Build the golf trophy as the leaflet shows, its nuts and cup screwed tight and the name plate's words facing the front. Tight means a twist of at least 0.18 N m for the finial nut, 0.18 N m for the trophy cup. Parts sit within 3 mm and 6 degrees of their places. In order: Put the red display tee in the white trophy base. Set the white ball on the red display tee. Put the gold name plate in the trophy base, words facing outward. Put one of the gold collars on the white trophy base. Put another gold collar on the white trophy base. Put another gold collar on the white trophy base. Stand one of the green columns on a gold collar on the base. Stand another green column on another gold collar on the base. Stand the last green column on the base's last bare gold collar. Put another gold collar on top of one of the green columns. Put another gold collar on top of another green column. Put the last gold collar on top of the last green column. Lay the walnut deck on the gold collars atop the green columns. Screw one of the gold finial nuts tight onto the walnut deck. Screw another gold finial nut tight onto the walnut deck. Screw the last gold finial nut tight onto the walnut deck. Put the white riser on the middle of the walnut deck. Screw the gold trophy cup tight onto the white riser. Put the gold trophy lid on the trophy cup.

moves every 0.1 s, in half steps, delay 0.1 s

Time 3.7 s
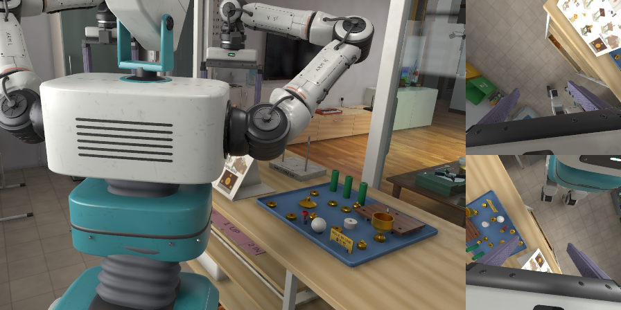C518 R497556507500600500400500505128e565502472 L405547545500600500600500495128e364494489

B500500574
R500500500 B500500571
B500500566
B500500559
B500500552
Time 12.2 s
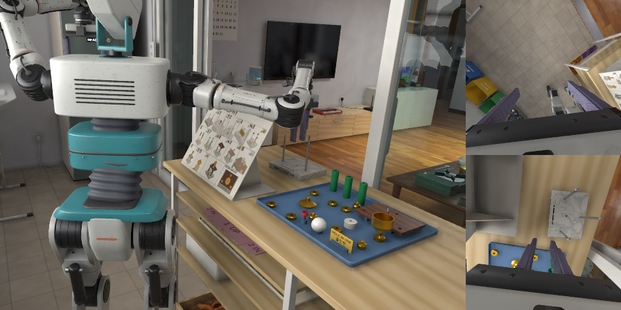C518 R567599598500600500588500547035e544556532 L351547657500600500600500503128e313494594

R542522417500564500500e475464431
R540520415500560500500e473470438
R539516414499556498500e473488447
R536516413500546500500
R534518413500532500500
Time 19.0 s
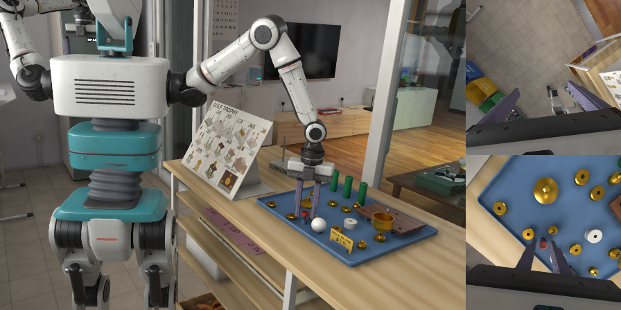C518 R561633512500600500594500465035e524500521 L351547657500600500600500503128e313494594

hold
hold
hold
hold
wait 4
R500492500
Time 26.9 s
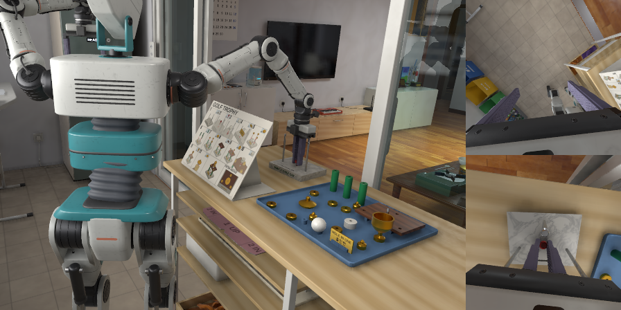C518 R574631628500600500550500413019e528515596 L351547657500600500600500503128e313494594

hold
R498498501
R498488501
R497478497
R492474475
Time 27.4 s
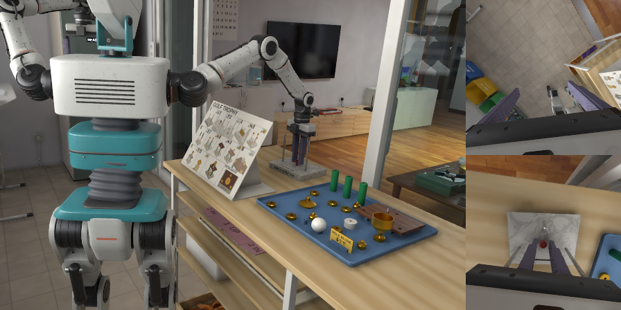C518 R574629628500600499550499413030e527513596 L351547657500600500600500503128e313494594

R485476449
R480482425501504502500
R479488408500510500500
R478492400500512500500
R481494398500514500500
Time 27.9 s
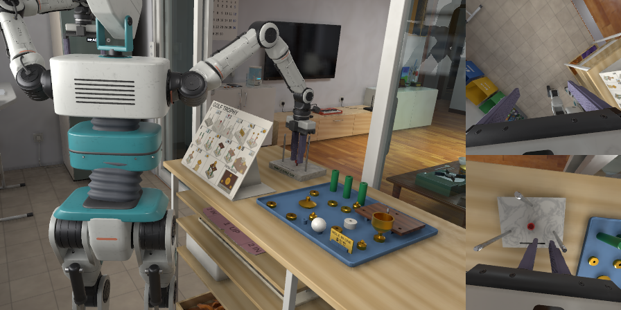C518 R570624613500600500547500412030e525502586 L351547657500600500600500503128e313494595

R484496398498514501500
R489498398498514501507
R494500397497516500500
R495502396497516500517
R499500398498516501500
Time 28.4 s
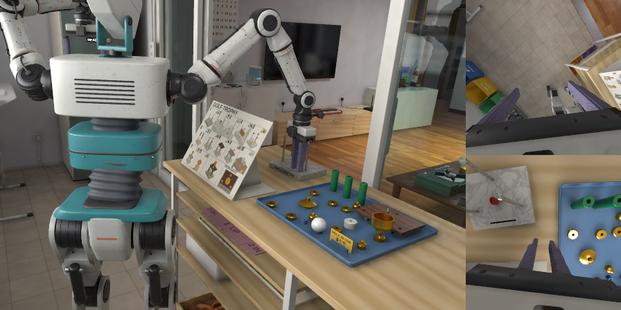C518 R566623584500600501534500406030e525493571 L351547657500600500600500503128e313494595

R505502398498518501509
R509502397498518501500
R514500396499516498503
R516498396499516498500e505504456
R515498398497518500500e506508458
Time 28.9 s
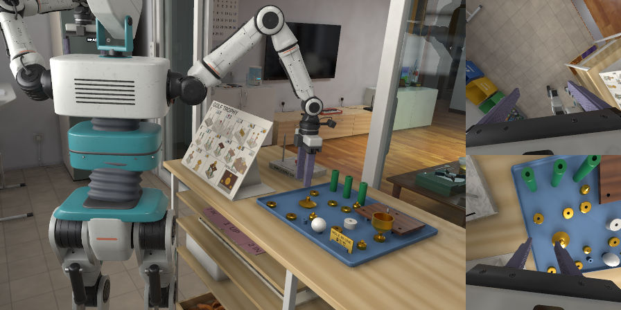C518 R567623555500600501518501402059e526492554 L351547657500600500600500503128e313494595

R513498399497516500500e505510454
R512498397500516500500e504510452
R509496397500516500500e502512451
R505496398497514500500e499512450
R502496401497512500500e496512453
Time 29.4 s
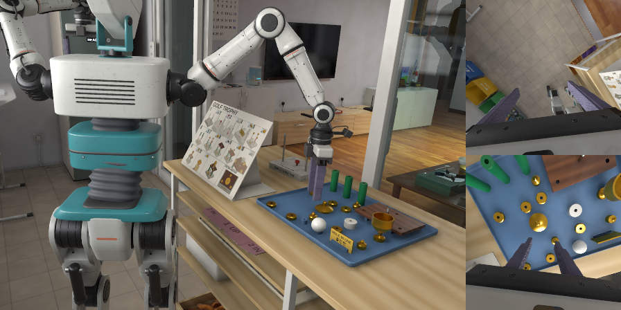C518 R570622529500600501503501400059e527495540 L351547657500600500600500503128e313494595

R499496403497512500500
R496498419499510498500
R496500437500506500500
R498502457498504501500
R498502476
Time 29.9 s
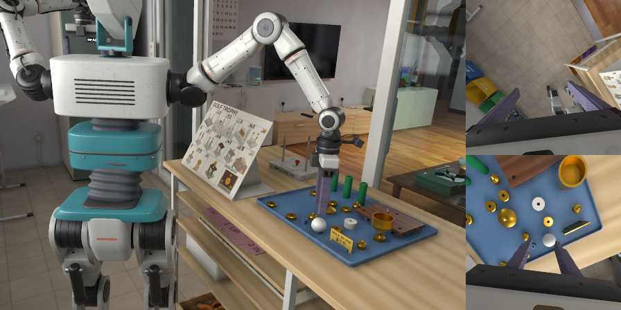C518 R569622503500600501492501400059e526498527 L351547657500600500600500503128e313494595

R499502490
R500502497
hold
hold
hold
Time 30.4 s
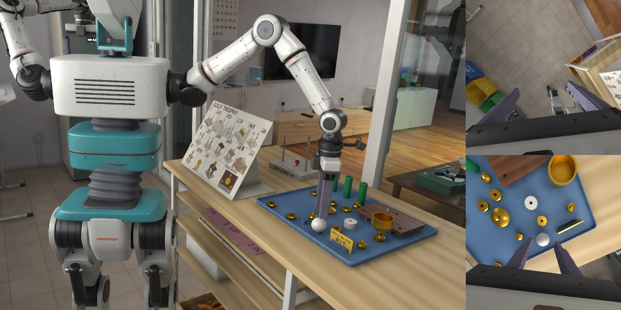C518 R569622499500600500491500400059e526499526 L351547657500600500600500503128e313494594

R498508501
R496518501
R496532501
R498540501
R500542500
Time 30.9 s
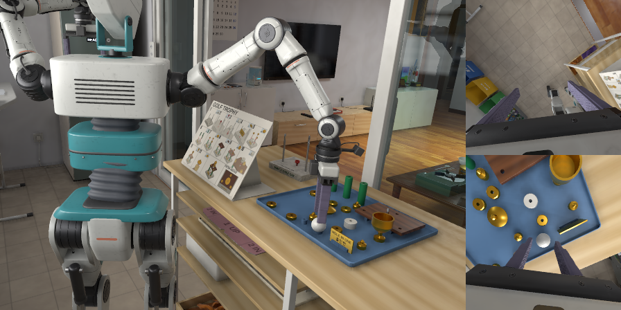C518 R568626499500600500491500400059e527501525 L351547657500600500600500503128e313494594

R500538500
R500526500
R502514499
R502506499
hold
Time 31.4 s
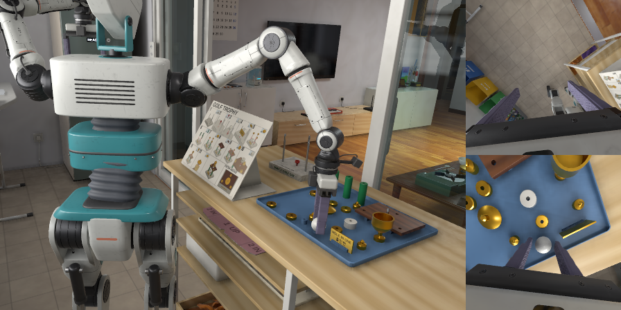C518 R568635499500600500491500400059e530507524 L351547657500600500600500503128e313494594

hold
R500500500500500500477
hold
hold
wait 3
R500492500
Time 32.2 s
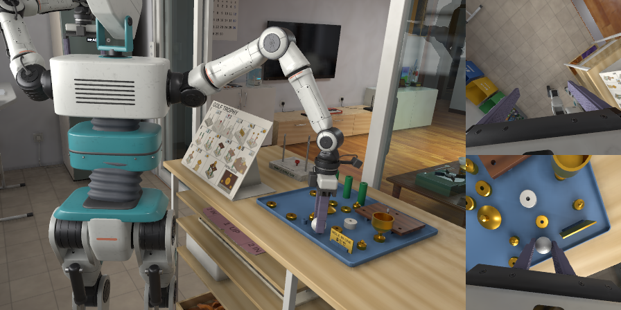C518 R568635499500600500491500400041e531507524 L351547657500600500600500503128e313494594

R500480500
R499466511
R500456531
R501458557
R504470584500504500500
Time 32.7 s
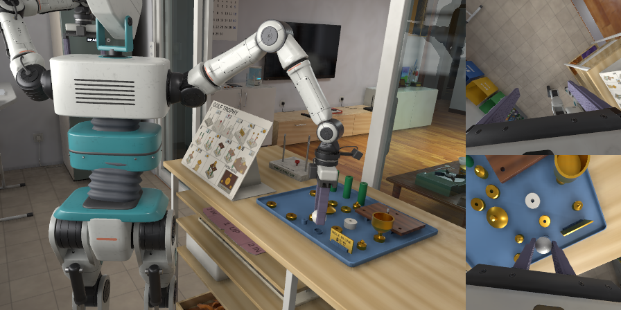C518 R569628503500600500491500400041e528502527 L351547657500600500600500503128e313494594

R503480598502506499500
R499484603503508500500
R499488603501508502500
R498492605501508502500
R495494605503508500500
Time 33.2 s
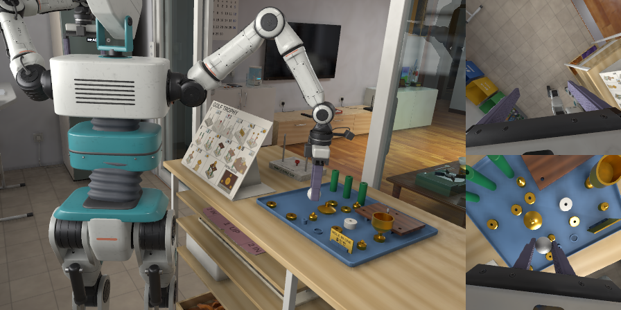C518 R569622529500600499485499401041e527494544 L351547657500600500600500503128e313494594

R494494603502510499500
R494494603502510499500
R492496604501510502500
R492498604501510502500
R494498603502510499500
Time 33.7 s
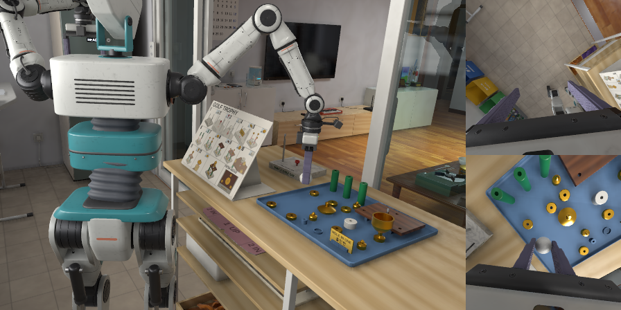C518 R568621555500600499477499403041e525492563 L351547657500600500600500503128e313494594

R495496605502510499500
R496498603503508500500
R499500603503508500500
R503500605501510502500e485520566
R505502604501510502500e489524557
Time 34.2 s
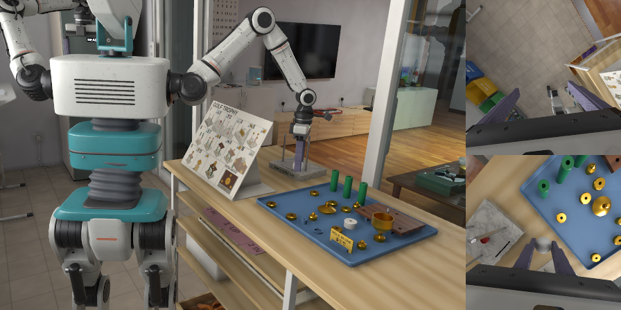C518 R567620587500600500467500405041e521494581 L351547657500600500600500503128e313494594

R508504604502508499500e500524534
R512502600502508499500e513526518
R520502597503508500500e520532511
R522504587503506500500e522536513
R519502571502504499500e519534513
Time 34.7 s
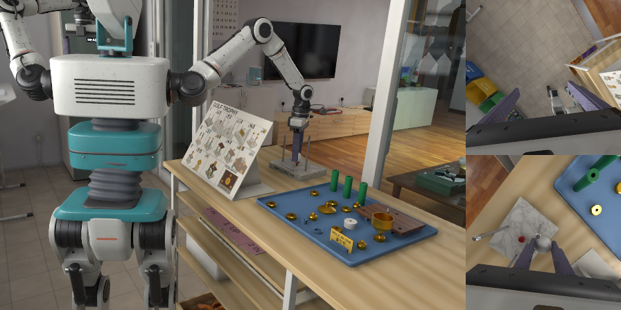C518 R570621616500600500460500408041e522502591 L351547657500600500600500503128e313494594

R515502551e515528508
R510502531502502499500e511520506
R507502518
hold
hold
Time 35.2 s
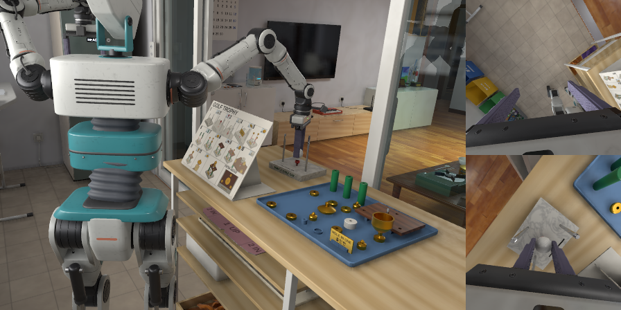C518 R574622628500600500457500410041e525509594 L351547657500600500600500503128e313494594

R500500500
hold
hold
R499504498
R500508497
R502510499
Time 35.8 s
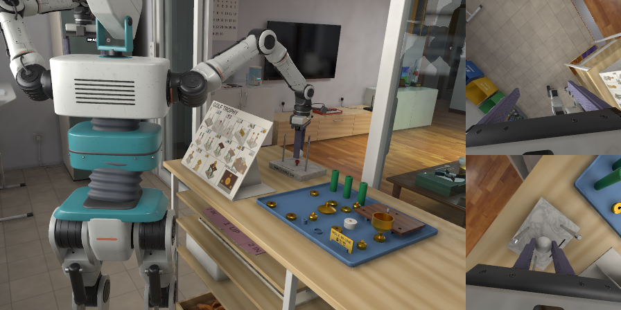C518 R574623628500600500457500410041e525509594 L351547657500600500600500503128e313494594

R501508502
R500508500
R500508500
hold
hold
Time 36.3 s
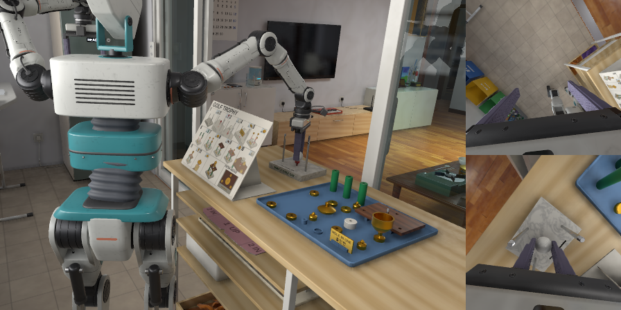C518 R574625628501600500457500410041e526510595 L351547657500600500600500503128e313494594

hold
R500500500498500501512
hold
hold
hold
R500494500
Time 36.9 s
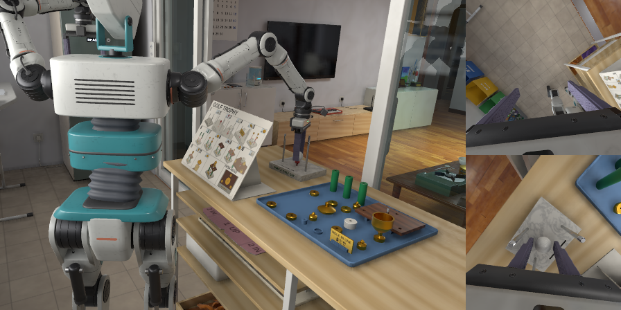C518 R574625628500600500457500410053e526511595 L351547657500600500600500503128e313494594

R500480500
R496460498
R489440494e486456475
R481448469500502500500e495448451
R475476431500506500500e499450438
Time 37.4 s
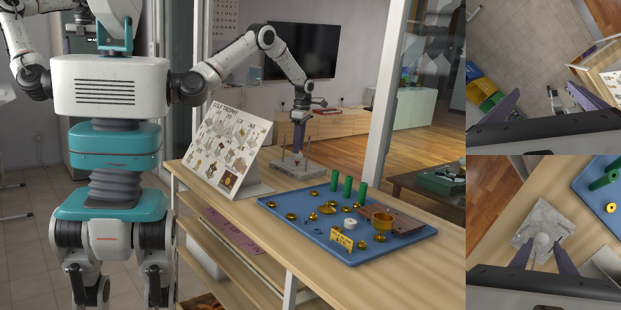C518 R573617628500600500457500410053e524505592 L351547657500600500600500503128e313494594

R476502407500508500500e498458439
R482510399500510500500
R486510398498510501500
R492510396498510501500
R497510395498512501497
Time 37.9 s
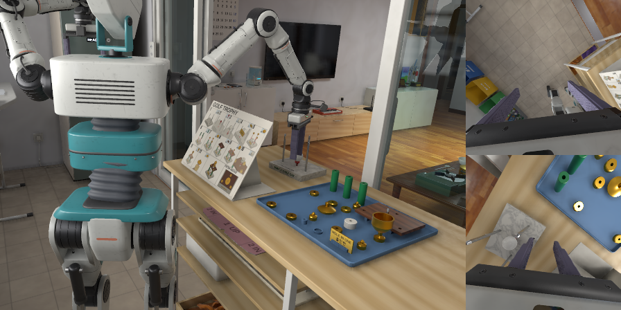C518 R567616601500600501450501414053e523494575 L351547657500600500600500503128e313494594

R497508395498514501500
R499508395499514498500
R502506395499512498500
R504506394497512500486
R505506395497514500500
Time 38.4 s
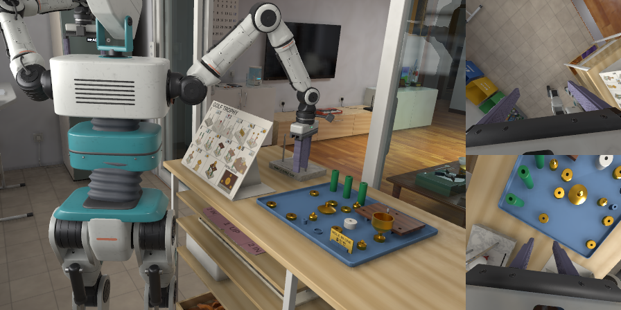C518 R566618571500600501439501421040e524490560 L351547657500600500600500503128e313494595

R506506397498514501492
R509504394498514501500
R509504394497514500497
R511504396499514498500
R514504396499514498500
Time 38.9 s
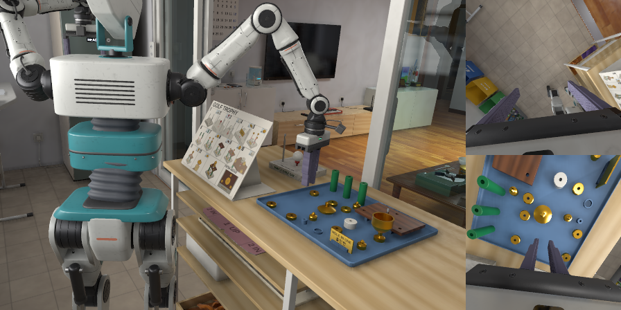C518 R568619542500600500429500430025e524491545 L351547657500600500600500503128e313494595

R515504395498514501500
R516504396498514501500
R518504398499512498500
R520504398499512498500
R522504397497512500500
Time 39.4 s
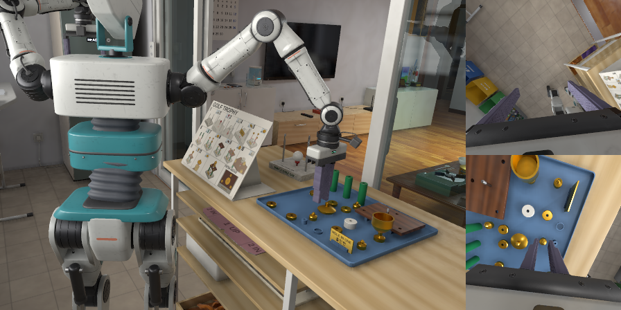C518 R572620513500600501420501440025e525496529 L351547657500600500600500503128e313494595

R523506398497512500500
R524506403499510498500
R524506414500508500500
R522506428498506501500
R518508447497504500500
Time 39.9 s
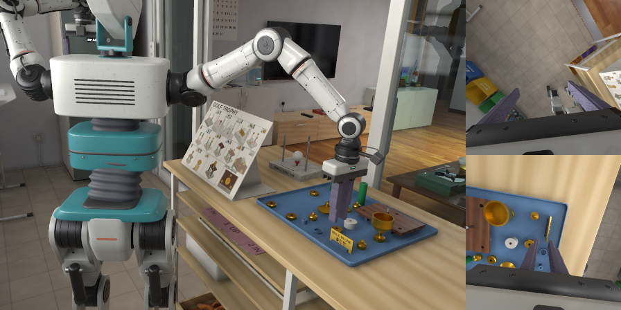C518 R578622486500600501415500448025e527508516 L351547657500600500600500503128e313494595

R510506468
R506504482
hold
hold
hold
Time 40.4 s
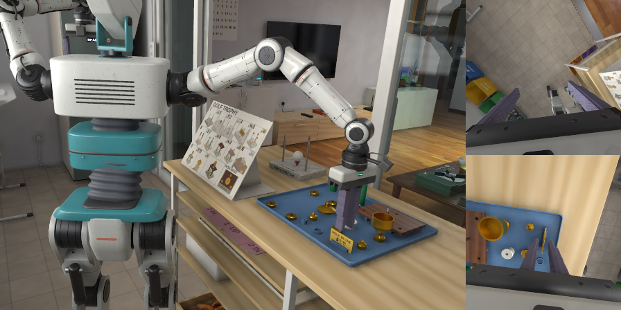C518 R580623480500600500414500449025e528514513 L351547657500600500600500503128e313494594

R500512500
R497522500
R499532498
R500536500
R501530502e500518487
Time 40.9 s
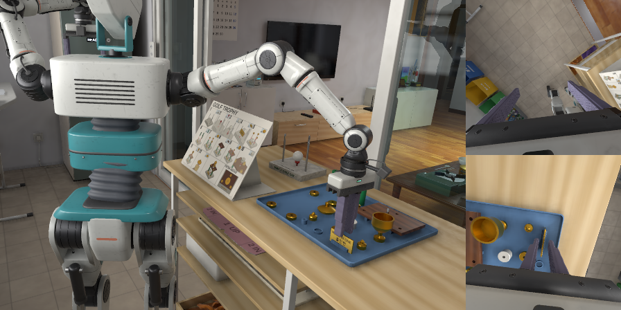C518 R580628480500600500414500449025e529516512 L351547657500600500600500503128e313494594

R500518500
hold
R500502500
R500500500500498500475
R500500500
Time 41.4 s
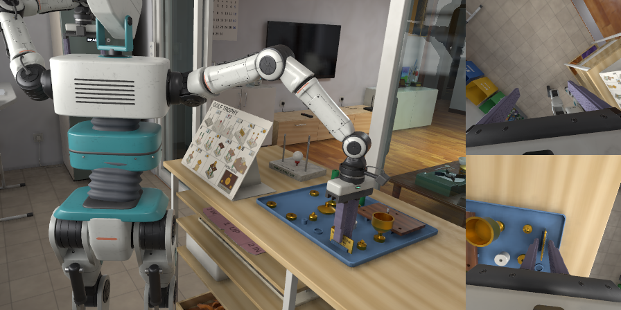C518 R580632480500600500414500448025e529519510 L351547657500600500600500503128e313494594

hold
hold
R500498500
R500486500
R500474503
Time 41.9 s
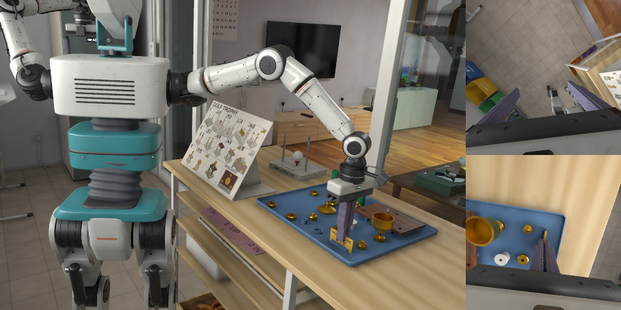C518 R580632480500600500415500448003e529519510 L351547657500600500600500503128e312494594

R497468515
R494468536
R491474563
R486478588
R484482601
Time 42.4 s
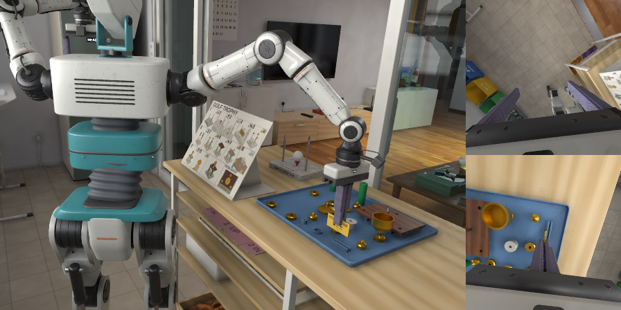C518 R579625488500600500415500448003e527510515 L351547657500600500600500503128e313494594

R484486604
R484488604503498500500
R484488604
R484490604501498502500
R484492604
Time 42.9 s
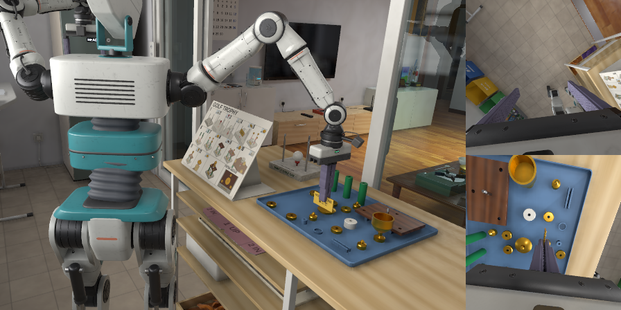C518 R575620520500600499415500447003e527497532 L351547657500600500600500503128e313494594

R484494604503498500500
R482496602503496500500
R482500602
R484504604500498500500e496494551
R485506605500498500500e497498552
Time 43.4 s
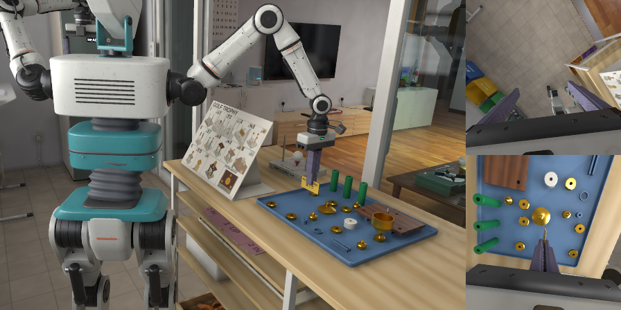C518 R570619546500600500417500445003e526492548 L351547657500600500600500503128e313494594

R486506604e499500557
R486504604503498500500e499502557
R488504605
R489504604503498500500
R489504604501496502500
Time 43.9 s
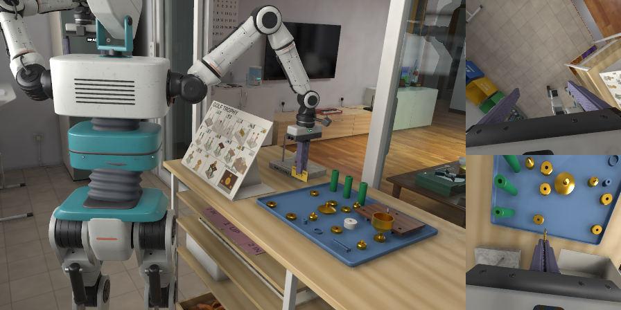C518 R567621578500600499418500443003e525492565 L351547657500600500600500503128e313494594

R489502604
R489502604502498499500
R490504601
R488504597
R492506583501498502500e500522531
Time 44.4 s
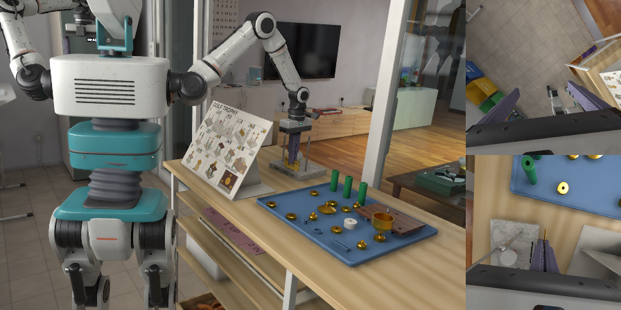C518 R564622607500600499419500442003e522496582 L351547657500600500600500503128e313494594

R494506566e512520511
R497508542e513516502
R498506523e508510501
R498506510e504506499
Re502502499
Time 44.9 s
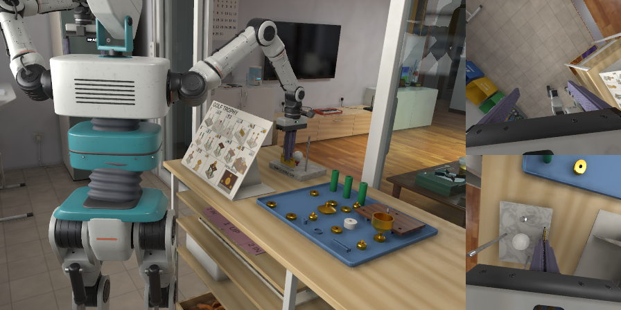C518 R563624620500600500419500441003e524501588 L351547657500600500600500503128e313494594

R502502499
hold
R500502500
hold
R500500500
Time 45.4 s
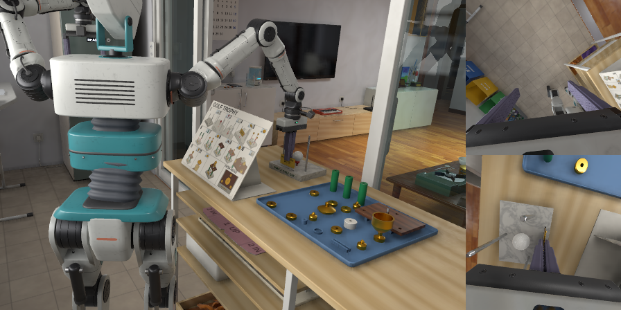C518 R563624620500600500419500441003e524501588 L351547657500600500600500503128e313494594

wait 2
R502504499
R503508497500502500500
R503510497
R502508499
R500508500
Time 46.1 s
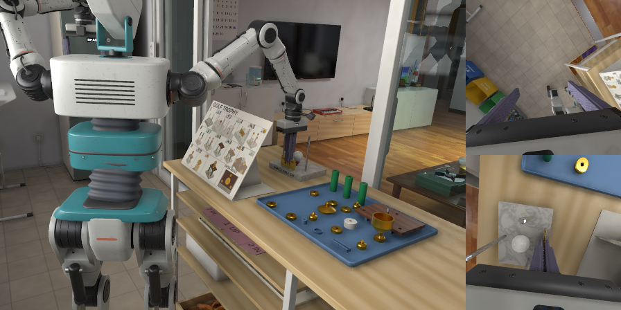C518 R563626620500600500419500442003e525502588 L351547657500600500600500503128e313494594

R498508501
R500510500
R500512500
R500512500
R500508500
